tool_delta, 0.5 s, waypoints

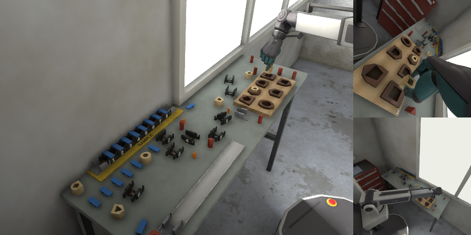R 448 671 1254, -3 99 12, -60 8 -80, 8, tips 16 27 122, 16 68 123, 7 32 70, -8 29 64, -17 31 56. Base. Camera 761, 0 62 79, 100 0 0

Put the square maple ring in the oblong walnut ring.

R500476524501500500492t502517495i502481496m500500501r500500499l500500501 B500500500
